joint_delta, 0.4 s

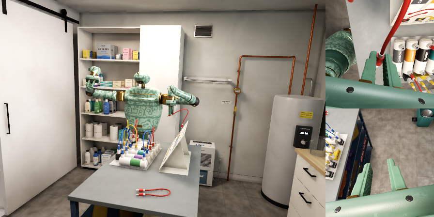R joints 105 76 -43 114 -130 120 -19, 434 -380 487, 73 13 -67, 24 -97 8, 28. L joints 96 74 -64 124 -133 136 74, 381 339 288, 14 1 -99, 95 -28 13, 13. Torso joints 351. Base. Camera 2126 578 642, -97 -17 -17, -18 98 4

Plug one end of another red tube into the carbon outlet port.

L478454514513551442421487 B500500500
